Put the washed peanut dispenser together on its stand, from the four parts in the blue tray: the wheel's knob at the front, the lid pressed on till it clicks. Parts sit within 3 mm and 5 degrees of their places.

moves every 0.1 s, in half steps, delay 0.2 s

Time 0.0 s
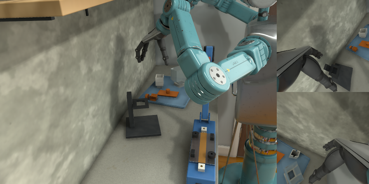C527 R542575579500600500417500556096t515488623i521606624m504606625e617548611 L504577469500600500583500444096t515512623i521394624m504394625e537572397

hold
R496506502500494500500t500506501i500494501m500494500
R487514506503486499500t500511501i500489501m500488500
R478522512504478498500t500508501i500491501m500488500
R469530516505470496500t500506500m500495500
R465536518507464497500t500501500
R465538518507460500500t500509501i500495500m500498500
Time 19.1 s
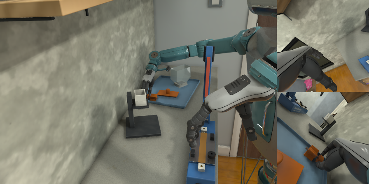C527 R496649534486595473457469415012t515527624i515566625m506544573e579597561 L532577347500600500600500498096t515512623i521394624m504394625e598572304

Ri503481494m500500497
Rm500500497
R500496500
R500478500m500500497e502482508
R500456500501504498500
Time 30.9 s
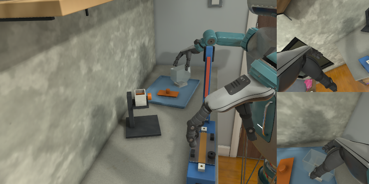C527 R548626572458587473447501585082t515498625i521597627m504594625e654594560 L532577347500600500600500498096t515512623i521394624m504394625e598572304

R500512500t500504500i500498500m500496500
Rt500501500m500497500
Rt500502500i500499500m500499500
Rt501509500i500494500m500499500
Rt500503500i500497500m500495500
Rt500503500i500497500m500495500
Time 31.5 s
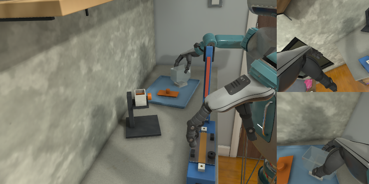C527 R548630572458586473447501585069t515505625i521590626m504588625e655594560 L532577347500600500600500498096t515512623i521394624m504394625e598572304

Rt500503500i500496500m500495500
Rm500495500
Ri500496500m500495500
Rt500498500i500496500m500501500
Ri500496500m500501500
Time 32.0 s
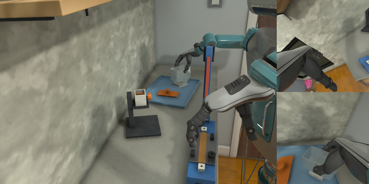C527 R548630572458586473447501585056t515511625i521583626m504582625e655594560 L532577347500600500600500498096t515512623i521394624m504394625e598572304

Ri500496500
Rt500504500i500498500m500497500
Rt501513499i500494499m500495499
Rt501521497i500489498m500493498
Rt501520497i500488498
Rt501521497i500486498m500492499
Rm500491499
hold
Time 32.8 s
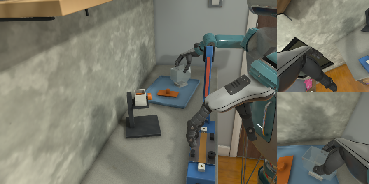C527 R548630572458587473447501585053t515512624i521580625m504580625e655594560 L532577347500600500600500498096t515512623i521394624m504394625e598572304

hold
R498478496500498500500e496500502
R492456486500496500500e490494508
R478448460500488500500e475492517
R461452433500482500500
R449454419500478500500
R446454412500474500500
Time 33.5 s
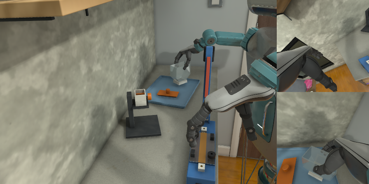C527 R546623569459586471444501583052t515512624i521579625m504580625e653593561 L532577347500600500600500498096t515512623i521394624m504394625e597572304

R446454409500474500500
R446454409500474500500e418470533
R446454409500474500500
R448454410500474500500
R448456410500474500500
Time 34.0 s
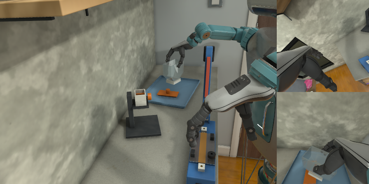C527 R533611546466587463427500569052t515512624i521579625m504580625e635586571 L532577347500600500600500498096t515512623i521394624m504394625e597572304

R446454409499476502500
R445454411499476502500
R446454409499474502500
R446454409499474502500
R446454409500474500500
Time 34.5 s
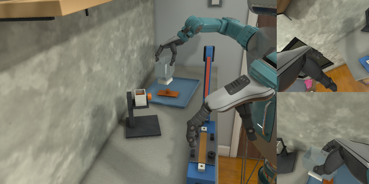C527 R519599522475587457414500550052t515512624i521579625m504580625e609572574 L532577347500600500600500498096t515512623i521394624m504394625e598571304

R446454409500476500500e411444465
R446452409499476502500e418442458
R446452412499476502500
R446454412499474502500
R446456409499474502500
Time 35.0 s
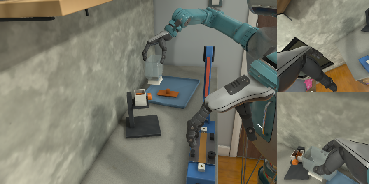C527 R506588500485587453405501531052t515512624i521579625m504580625e585557567 L532577347500600500600500498096t515512623i521394624m504394625e598572304

R446460409499474502500
R452480418499472502500e435482438
R460504432500472500500e447494448
R475524461500480500500
R490534486499490502500
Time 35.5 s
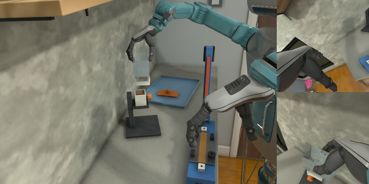C527 R492577474498587450400500505052t515512624i521579625m504580625e566549551 L532577347500600500600500498096t515512623i521394624m504394625e597572304

R500524500499496502500
R501508503
hold
hold
hold
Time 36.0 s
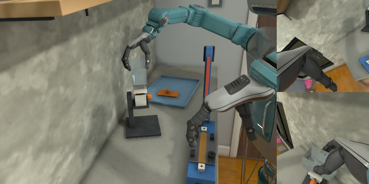C527 R488583469503587450400500494052t515512624i521579625m504580625e561551548 L532577347500600500600500498096t515512623i521394624m504394625e598571304

hold
R502508501
R501514503502500501500
R501516503
R499514502
R500514500
R500516500
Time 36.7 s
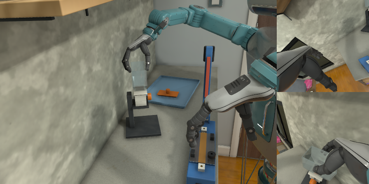C527 R489585470502587451400500495052t515512624i521579625m504580625e562552548 L532577347500600500600500498096t515512623i521394624m504394625e598571304

R500516500
R500514500
hold
hold
Rt500516498i499490499m501494499
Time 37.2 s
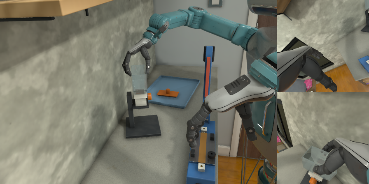C527 R488589470502587451400500495052t515512624i521579625m504580625e561554549 L532577347500600500600500498096t515512623i521394624m504394625e598571304

R500500500t500505500i500496500m500498500
Rt500499500i500501500m500501500
R500498500t500499500i500501500
Rt500499500i500502500m500502500
R500494500t500498500i500502500m500502500
R500476500t500495500i500506500m500506500
R501458503500502500500t500503500i500497500m500497500
R502442515t500505500m500495500
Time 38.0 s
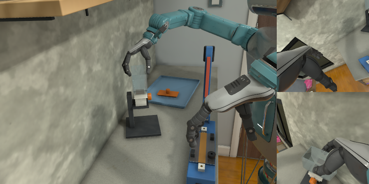C527 R489588470503587451400500495057t515509625i521582625m504582626e561554549 L532577347500600500600500498096t515512623i521394624m504394625e598571304

R503438533498502499500t500505500i500496500m500495500e517474506
R504468566t500505500i500496500m500496500e531496529
R504504595t500504500e541522547
R508530609i500497500
R510538608t500511499i500492499m500495499
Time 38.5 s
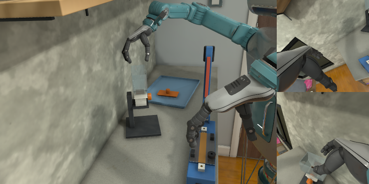C527 R489576477502587450400500496052t516513625i521580626m504579626e565550551 L532577347500600500600500498096t515512623i521394624m504394625e598572304

R519540606501496498500t500501500i500498500m500499500
R528538602501490498500i500501500m500501500
R540538598500482500500
R551536591500476500500
R564534587500472500500i500501500
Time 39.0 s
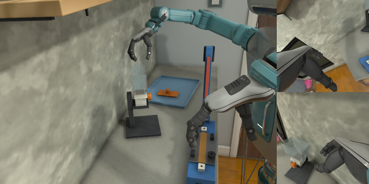C527 R493585505504587450400501493042t516518624i521575625m504576625e578561564 L532577347500600500600500498096t515512623i521394624m504394625e598571304

R569530581500468500500
R573530579501466498500
R573534576501466498500
R566546572500464500500
R558558562500460500500
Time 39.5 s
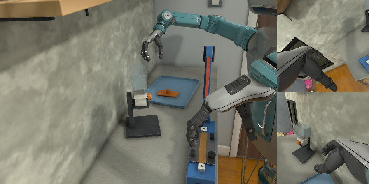C527 R510594527516587453405500468045t515517625i521577625m504577625e594569571 L532577347500600500600500498096t515512623i521394624m504394625e598571304

R544576546501460498500
R529590532503460499500
R514602516503460499500e463510491
R504608505501460498500e444512484
R498606499500462500500e437520480
